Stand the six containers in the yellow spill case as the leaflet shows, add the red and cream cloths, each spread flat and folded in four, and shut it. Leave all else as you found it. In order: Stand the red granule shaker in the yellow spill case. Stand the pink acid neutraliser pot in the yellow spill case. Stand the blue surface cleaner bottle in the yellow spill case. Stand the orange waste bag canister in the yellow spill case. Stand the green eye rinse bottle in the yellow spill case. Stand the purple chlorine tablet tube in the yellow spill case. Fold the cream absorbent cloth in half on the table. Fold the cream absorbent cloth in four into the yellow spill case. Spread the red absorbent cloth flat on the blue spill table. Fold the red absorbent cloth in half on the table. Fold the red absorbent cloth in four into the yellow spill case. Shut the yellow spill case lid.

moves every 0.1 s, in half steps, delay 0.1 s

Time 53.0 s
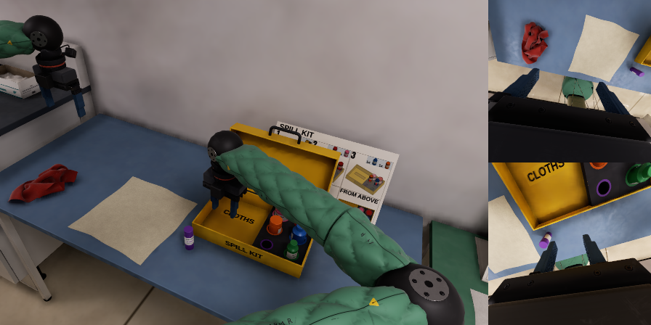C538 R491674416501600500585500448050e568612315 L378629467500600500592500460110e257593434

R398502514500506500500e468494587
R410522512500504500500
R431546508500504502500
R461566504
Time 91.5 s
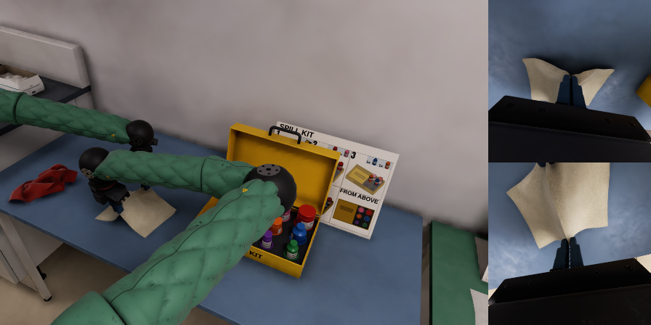C538 R413697438507599514588500453004e523621380 L428699466498600496588500453002e306617456

R542418503e531450475 L542416505e544468505
R558422507e538452466 L556420506
R570444504500498500500 L568436508500500502500
R587458510500496502500 L583456512498498502500
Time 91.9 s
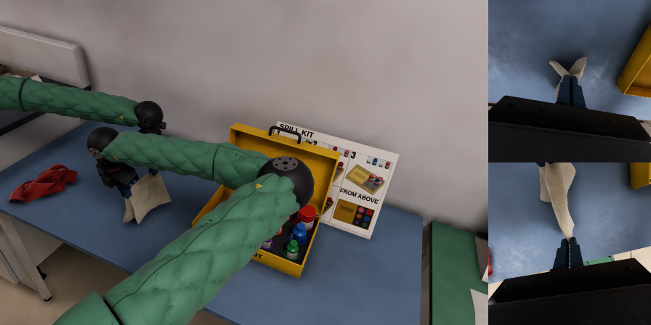C538 R424683439507599514588500453004e531611373 L438684468497600495588500453002e316611457

R599474512498496502500 L597470515498496502500
R601490512498496502500 L599488514498494502500
R599494512498496500500 L599492514e611506497
R601496512498496500500 L601494514500496500500
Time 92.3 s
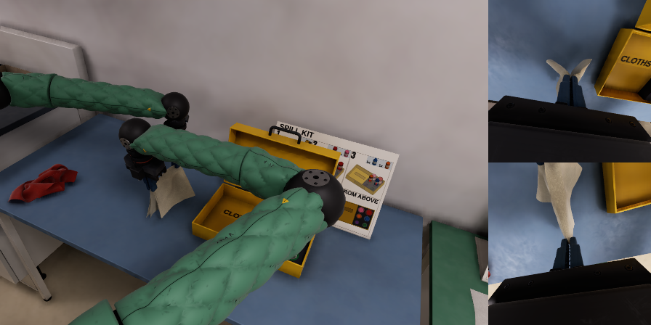C538 R445680442505599513590501456004e543610360 L459680472496600493590500456002e336610457

R602494510498496500500 L599492514500496500500
R598496503498496500500 L596496507500496500500
R591494497498496500500 L591494499500496500500
R580494483 L580496483
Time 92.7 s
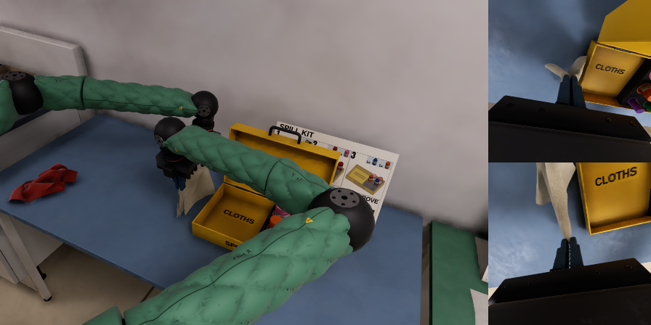C538 R466680444504599511591501459004e552611348 L480679473495600492591501459002e357611454

R574496472e535506446 L574496472
R564504469502500500500e533508445 L564506471
R558514470502500502500e530516447 L560516471502500500500
R554528472e526524453 L554528472502500502500
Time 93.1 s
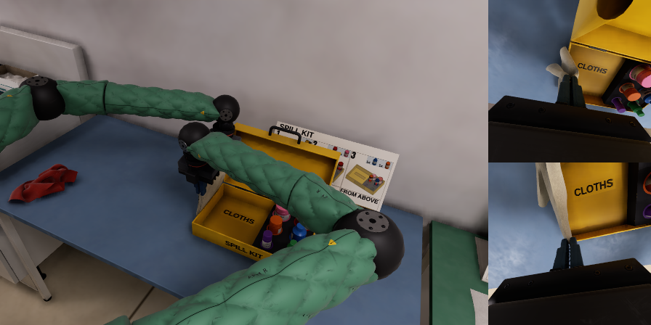C538 R481681438503599512591502459004e560612335 L495681468495600492591501459002e373613450

R551534476502500504500 L551532476504500504500
R547540477502500504500 L545540479504500504500
R545542479503500506500 L545540479504500504500e576528467
R539548478503500506500 L539548480503500506500
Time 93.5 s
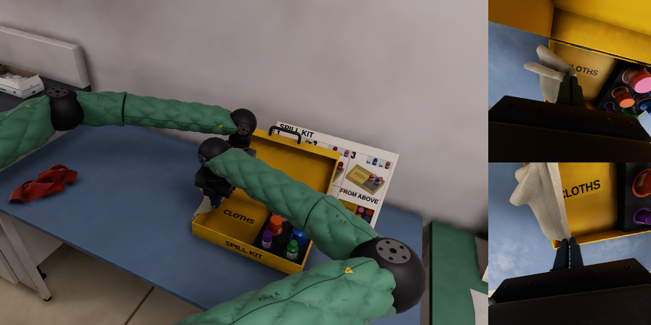C538 R492690433500599513591506459004e565617324 L505690463491599494591505459002e385617445

R535550480503500506500 L535550480505500507500
R532554482503500506500 L532552482504500504500
R532552486 L530552485504500504500
R528554485502500502500 L528554485
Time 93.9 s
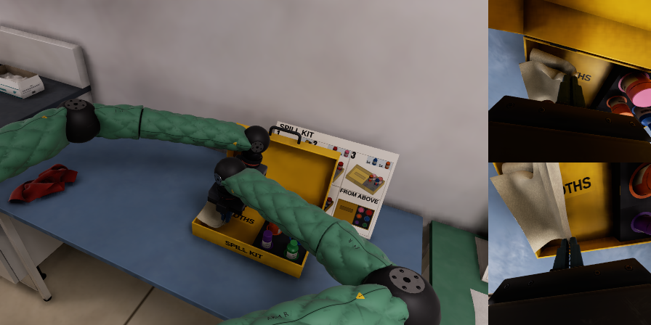C538 R500701430496599515590510459004e568623316 L513701460487599496591511459002e397623439

R526554485 L526552485
R524550487 L524550485500500498500
R521542488498500498500 L521542488498500496500
R520536488498500496500 L520536488499500494500
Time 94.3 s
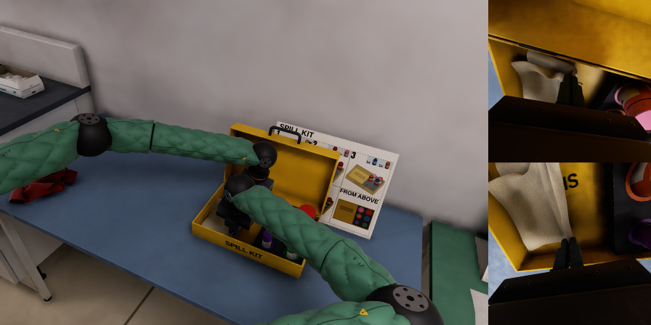C538 R506713427495599515590511459004e569628312 L519712457487599496591510459002e404630434

R517530490499500494518 L515530492499500494519
R509516493 L507516495
hold
hold
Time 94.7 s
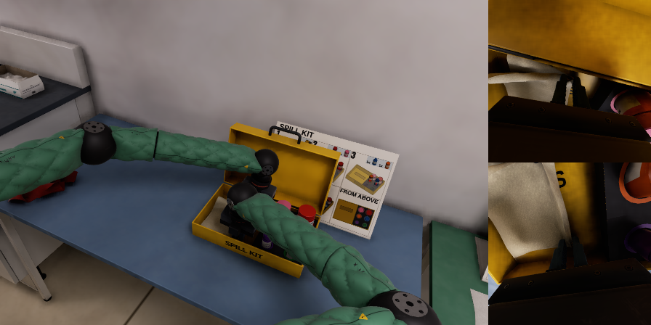C538 R508717426498599515591508459022e569629311 L521717456489599495591508459021e405633433

L498496498
hold
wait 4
R496496500 L494496499
R494496499
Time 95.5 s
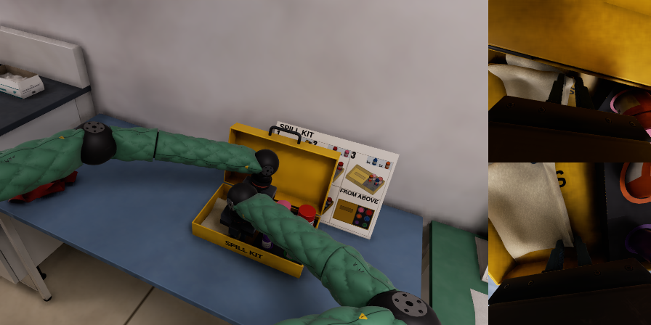C538 R508717426498599515591508459022e569629311 L521717456490599495591508459022e405633433

hold
hold
hold
R502476498498500498500 L500472496500502498500
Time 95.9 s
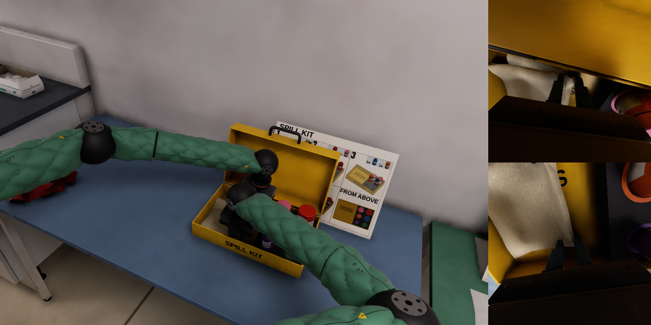C538 R508717426498599515591508459022e569629312 L521717456490599495591507459021e405633433

R502454496498502496500e499480508 L502444496500504496500
R496434500501504494500 L494416501501506492500
R490426503501506494500 L479406510499506492500
R481418508501506494500 L462402518499506492500
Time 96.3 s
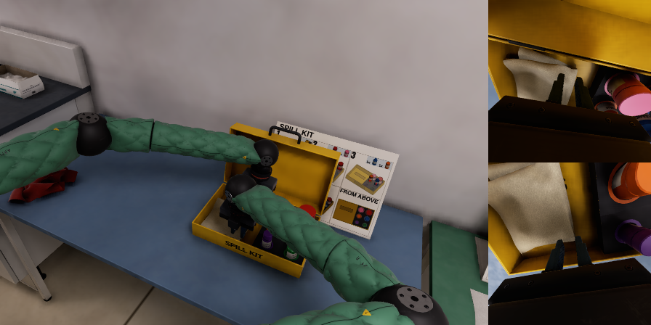C538 R508705426502599515590505456022e569623312 L520702456494600496590504456021e399625438

R479418510499506492500 L447406522499508492500
R481430508499504494500 L422428529501508494500
R485448504498504496500 L403450535500508498500
R492474501e494492515 L395468538500508500500e419482535
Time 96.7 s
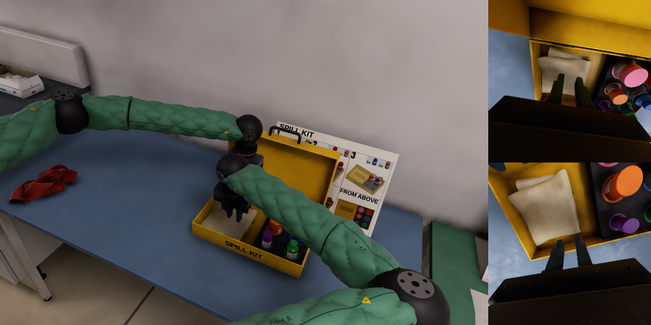C538 R504691428506599514588501453022e568618315 L505687462498600496587500451021e381616447

Re497498512 L393472538500506500500
L389474535500506500500
L387478533500506500540
L388486527500508500540
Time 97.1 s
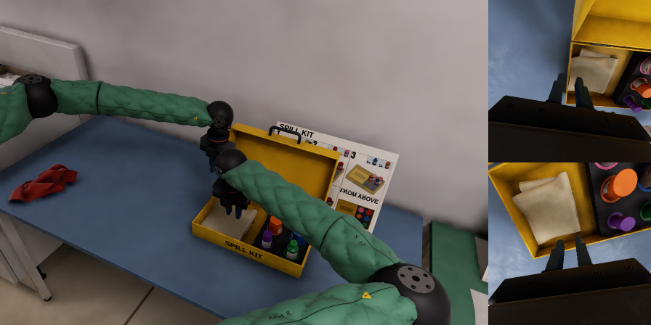C538 R504690428507599514588501453022e568616315 L486683469498600497585500447021e364611453

R498496500 L384488525500508500540
L383492521500506502540
L383498517500506502540
L384502513500508500538
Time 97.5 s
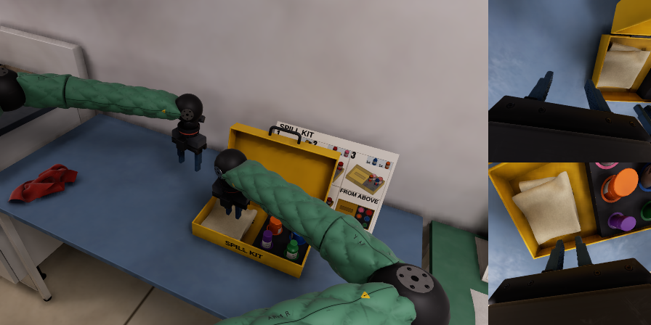C538 R504690428507599514588501453022e568617315 L459681475498600498582500442082e335609457

L382504508500506500500
L380506508500506500500
L382506508500506500500e404508491
Re499504512 L384506509500508500500e405504487
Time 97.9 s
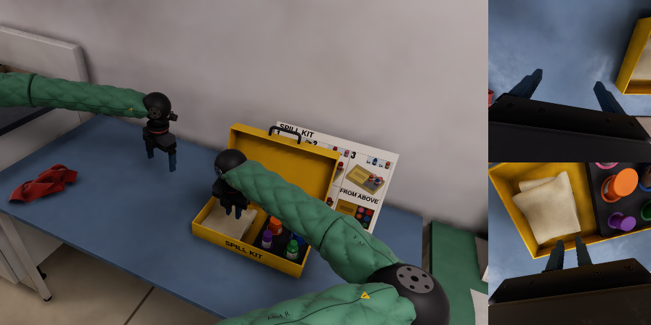C538 R504690428507599514588501453022e568617315 L434683477498600498579500438099e311610456

L384504509500508500500
L384502509500506500500
L380510508500506500500
L380506510500506500500
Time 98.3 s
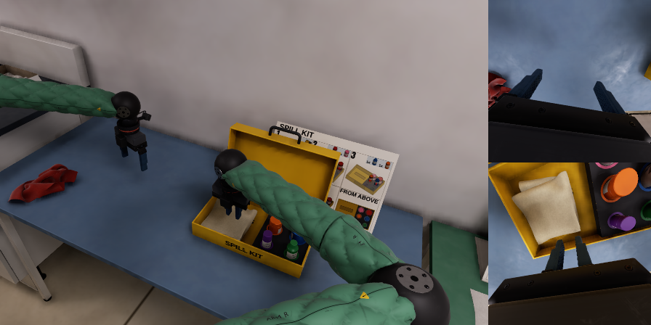C538 R504691428507599514588501453022e568617315 L410685479499600499575500434099e288611451

L382506508500506500500e409508467
L384506509500506500500e417506466
L386504509500508500500e416508462
L386504509500508500500e422510461
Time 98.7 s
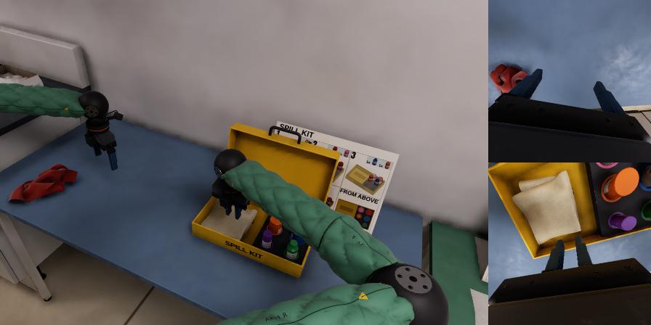C538 R504690428507599514588501453022e568616315 L385686481499600499572500431099e266612442

L386508507500506500500e424512457
L384506509500506500500
L386506507500506500500
L386502509502506500500
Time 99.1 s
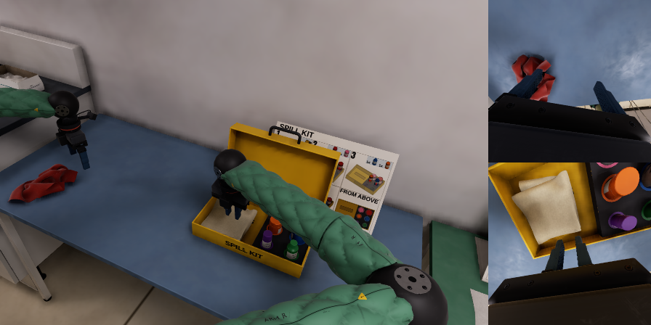C538 R504690428507599514588501453022e568617315 L361688483500600499569500427099e247614430

L392504508502506500500
L411504506500506500500e454502460
L435502503e471502474
L470498500e493504493
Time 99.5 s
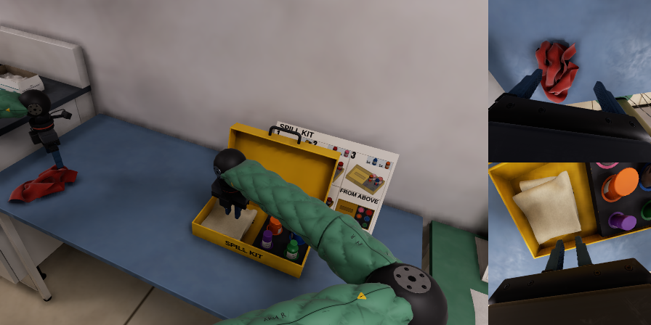C538 R504690428507599514588500453022e568617315 L342689484500600500566499425099e235616420

L490498499e505500505
Le509500509
hold
hold
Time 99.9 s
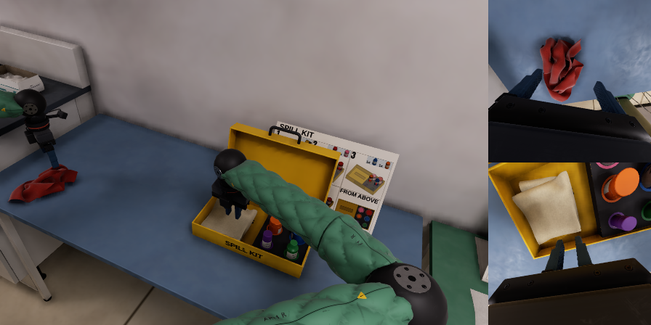C538 R504690428507599514588500453022e568617315 L341690485500600499566500425099e234616419

hold
R500498496 L502496496
R503498494 L504496496
L504496496
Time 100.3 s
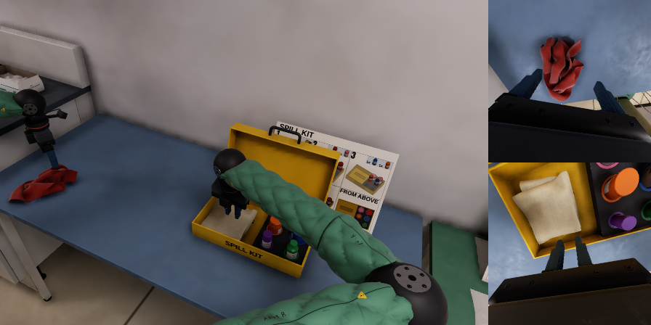C538 R504690428507599514588500453022e568617315 L341690484500600499566500425099e234616419

hold
hold
L502498498502490500460
L504502500502476500460
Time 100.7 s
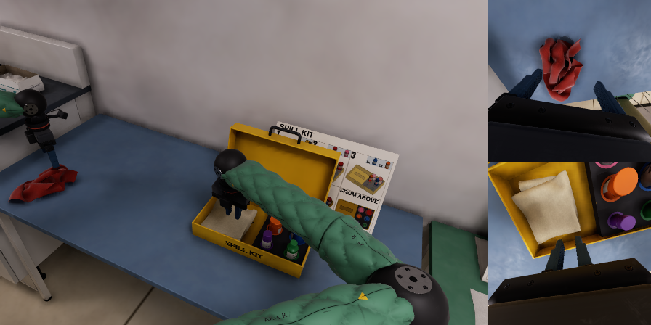C538 R504690428507599514588500453022e569617315 L341690484500600500566500425099e234616419

L506504501500462500460
L508506501500452500460
L510506503500446500470
L508506503500446500500
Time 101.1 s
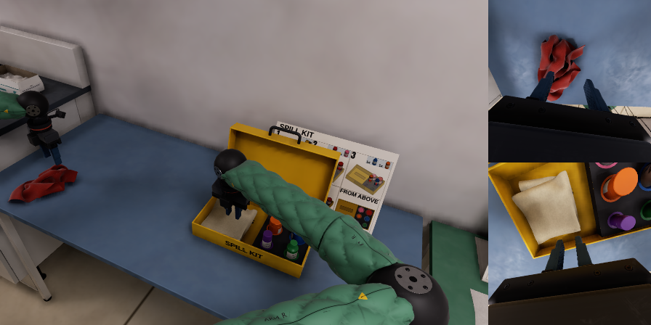C538 R504690428507599514588500453022e569617315 L343692485500600500588500452038e235617420

L508506503500446500500
L508506501500446500500e518496516
L508506501502448500500
L510504503502446500500
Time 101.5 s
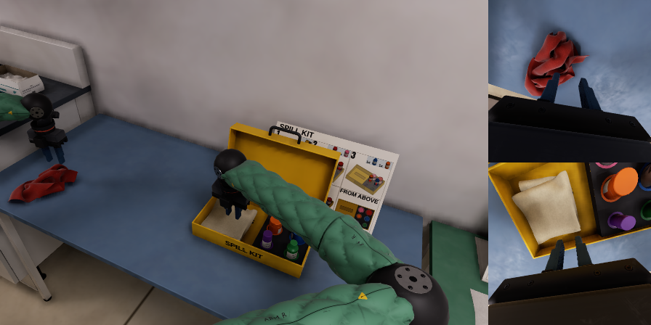C538 R504690428507599514588500453022e569617315 L344694486500600500599500489038e237616422

L510508503500446500500
L508508503500446500500
L508506503500448500500
L508504503502448500500
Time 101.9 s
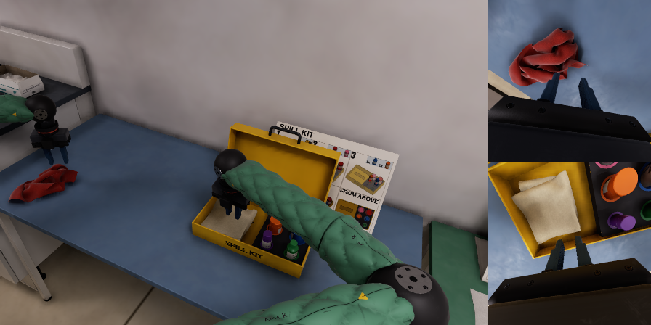C538 R504691428507599514588500453022e569617315 L346696487500600500596500528038e239617423

L508506503502446500500
L508506501500446498500e518498514
L510506503500446498500e518502516
L510504503502448500500e518506516
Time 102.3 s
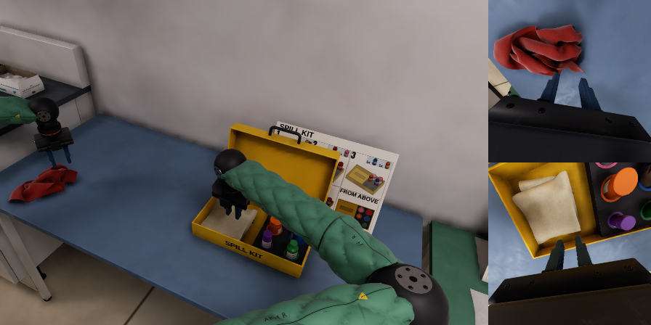C538 R504690428507599514588500453022e569617315 L347698489500600500578500563038e240618425

L508508501500446500500e522504517
L508506503500448500500e518504516
L508506503500448500500e520506516
L508506501500446500500
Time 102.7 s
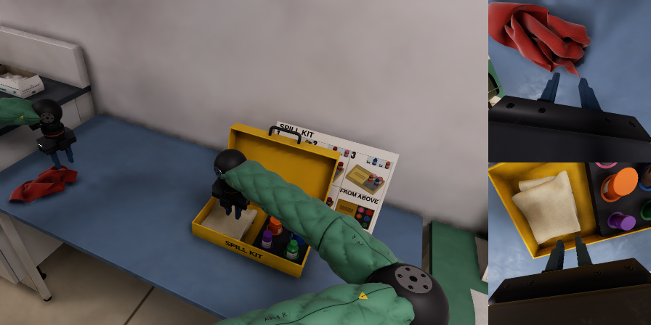C538 R504691428507599514588500453022e569617315 L349700489500600500548500588038e242618426

L508506503502446500500
L508508503502446500500
L508506501500448500500
L506506501500446500500
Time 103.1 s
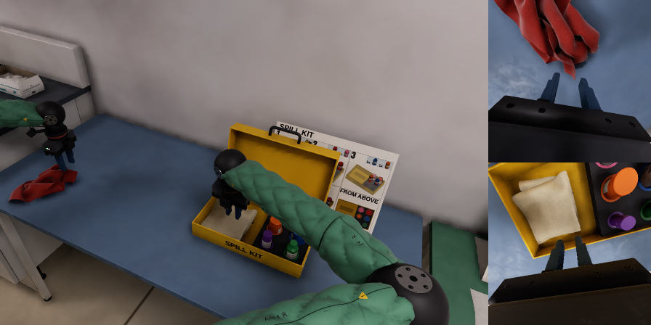C538 R504690428507599514588500453022e569617315 L350702490500600500510500600038e244620427

L506508501500448500500e516502514
L506512501500454500500
L506526501500470500500
L504542500
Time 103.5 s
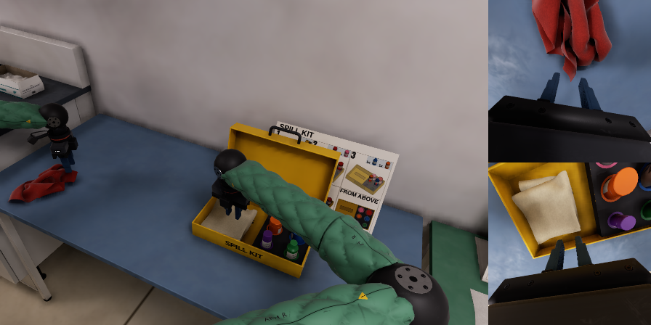C538 R504690428507599514588500453022e569617315 L352706491500600500478500598038e245620429

L502550500
L502542498502500500462
L500524498
hold
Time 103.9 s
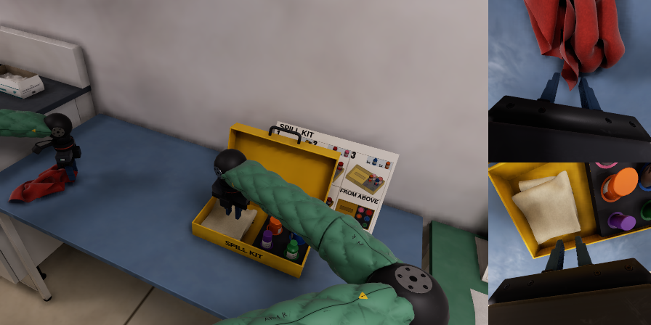C538 R504691428507599514588500453022e569617315 L352715491500600500477500597038e247624430

hold
hold
hold
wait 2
R493482495491510505512 L507472495500504496500
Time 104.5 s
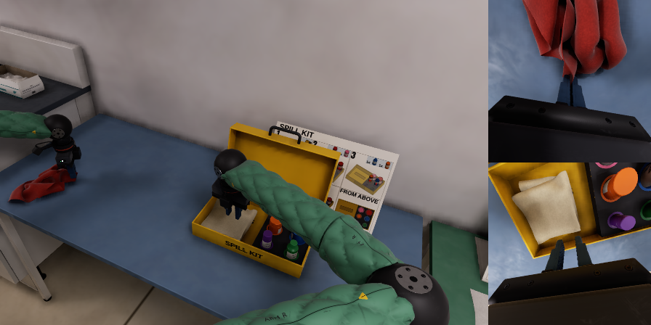C538 R504690428507599514588500453022e569617315 L352715492500600500477499597002e247624430

R483466492482522512500 L515446492501508490500
R475454489476528517500 L520422488504512484500e489480493
R475452489474530519500 L522408486504512482500
R473448491473532521500 L526392487502514480500
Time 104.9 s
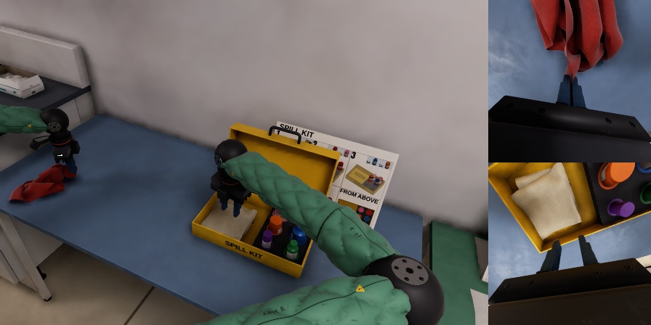C538 R500684426499600500580501439034e567615319 L355704490508600502484499599002e242620426

R473450491475532523500e489488529 L530388485501516478500
R473450491477532525500e491492521 L530386483501516476500
R471448493479532526500 L532384482501516476500
R471448493481532526500 L537388478501516476500
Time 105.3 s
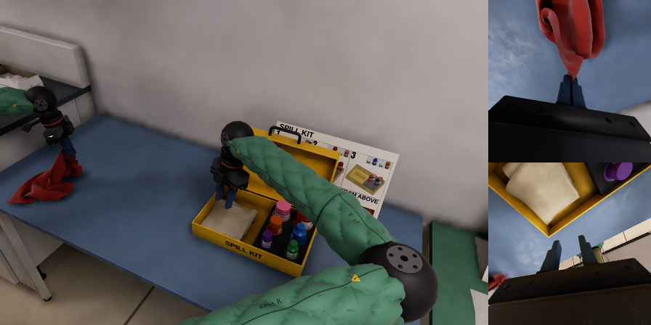C538 R494673425480597485563501422034e566612322 L361681487524597502494500600002e238616422

R470446495481532528500 L541388477501518476500
R472446495482532530500 L546394471499518476500e509482507
R470446497484532532500 L554394468497518475500e513482512
R472448497488532531500 L559400463497516475500e520482516
